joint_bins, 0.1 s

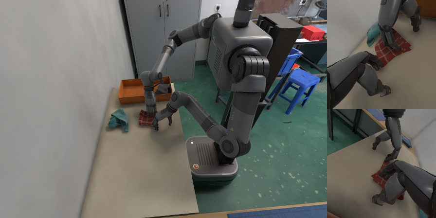R joints 49 48 -75 105 82 -45 -36, 462 -26 20, 0 -3 -100, -6 100 -3, 62, tips 17 7 124, 27 85 125, 6 86 125, -16 87 121. L joints 5 38 -59 122 -11 -83 69, 399 103 21, -7 10 -99, -100 -6 6, 62, tips 16 -7 123, 27 -86 125, 6 -86 125, -16 -86 121. Torso joints 713. Base. Camera 376 719 780, 2 -70 -71, -100 2 -4

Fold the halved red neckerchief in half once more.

128 129 128 129 128 127 129 159 128 130 128 128 128 128 128 126 128 128 126 128 128 128 129 130 129 127 127 154 128 124 128 128 130 128 128 131 128 128 131 128 128 128 128 128
